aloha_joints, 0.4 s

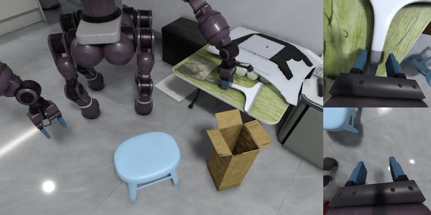R joints 92 58 -104 102 -156 39 -117, 556 -170 384, 16 19 -97, 67 -74 -3, 59. L joints 9 25 28 79 39 -47 21, 285 609 324, 11 13 -99, 80 -61 0, 49. Torso joints 13. Camera 1117 208 1053, -69 5 -72, 9 100 -1
[0.153, 0.441, 0.494, 1.378, 0.687, -0.815, 0.370, 0.53, 1.608, 1.010, -1.816, 1.781, -2.729, 0.686, -2.039, 0.63, 0.013]

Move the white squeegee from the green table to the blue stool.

[0.193, 0.449, 0.483, 1.298, 0.698, -0.776, 0.341, 0.49, 1.608, 1.010, -1.816, 1.781, -2.729, 0.686, -2.039, 0.63, 0.013]
